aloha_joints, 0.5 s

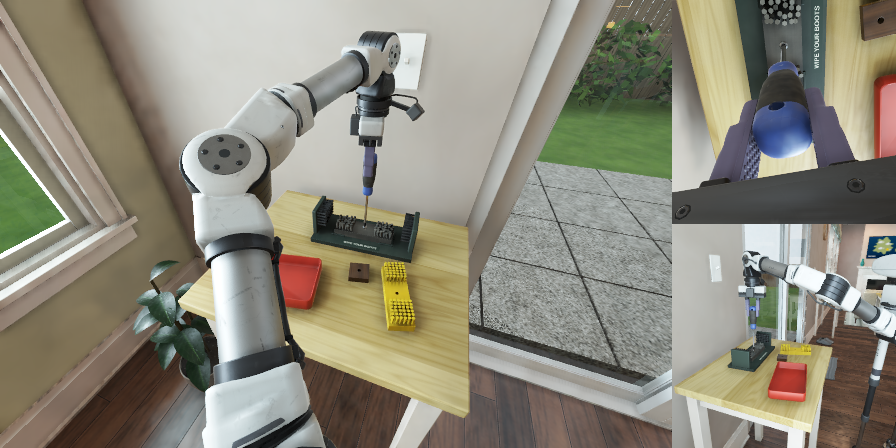R joints -11 117 89 63 66 102 -121, 791 -236 215, 1 0 -100, -92 39 -1, 32. Torso joints 499. Base. Head -14 38. Camera 253 -21 503, 76 -19 -62, -25 -97 0
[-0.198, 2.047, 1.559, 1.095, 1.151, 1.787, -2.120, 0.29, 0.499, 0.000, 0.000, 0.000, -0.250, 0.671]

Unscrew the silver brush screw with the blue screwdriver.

[-0.186, 2.010, 1.490, 1.072, 1.212, 1.835, -1.365, 0.20, 0.499, 0.000, 0.000, 0.000, -0.248, 0.671]
